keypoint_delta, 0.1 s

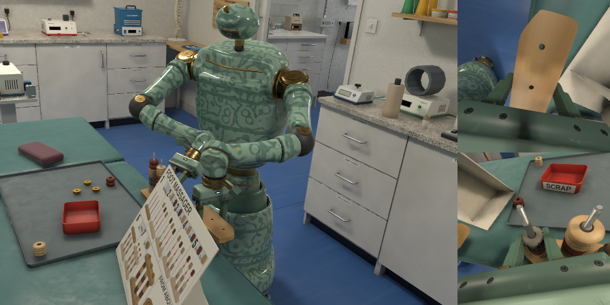R -148 670 1323, -52 57 -64, -78 -1 62, 32. L 2 673 1124, 1 100 0, -83 0 -55, 68. Base. Camera 1463, 3 37 93, 100 -8 0

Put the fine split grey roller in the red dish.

R500496501496500502504500496 L500499500504501503496501498
